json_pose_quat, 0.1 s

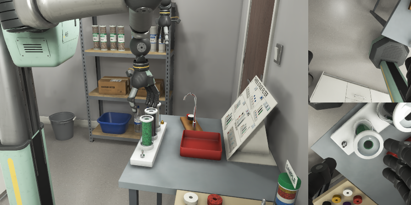R 402 -50 1074, 4 3 -100, 74 67 4, 65, tips 0 -42 145, 23 40 147, 0 40 146, -23 40 147. L 524 548 1253, 0 -1 -100, 11 -99 1, 126, tips 0 74 145, 23 -101 130, 0 -73 147, -23 -102 129. Base. Camera 414 -976 1429, 3 94 -34, 100 -3 0
{"right": {"position": [0.402, -0.050, 1.074], "rotation": [0.011, 0.403, 0.915, 0.020], "gripper": 0.065, "thumb": [0.000, -0.042, 0.145], "index": [0.023, 0.040, 0.147], "middle": [0.000, 0.040, 0.146], "ring": [-0.023, 0.040, 0.147]}, "left": {"position": [0.524, 0.548, 1.253], "rotation": [0.007, 0.998, 0.058, 0.002], "gripper": 0.126, "thumb": [0.000, 0.074, 0.145], "index": [0.023, -0.101, 0.130], "middle": [0.000, -0.073, 0.147], "ring": [-0.023, -0.102, 0.129]}, "base": [0.000, 0.000, 0.000]}

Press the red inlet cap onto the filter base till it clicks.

{"right": {"rotation": [0.011, 0.403, 0.915, 0.019], "gripper": 0.064, "index": [0.023, 0.041, 0.147]}, "left": {"position": [0.529, 0.537, 1.238], "rotation": [0.007, 0.997, 0.075, 0.002], "gripper": 0.112, "thumb": [0.000, 0.064, 0.145], "index": [0.023, -0.103, 0.129], "middle": [0.000, -0.064, 0.147], "ring": [-0.023, -0.103, 0.129]}}
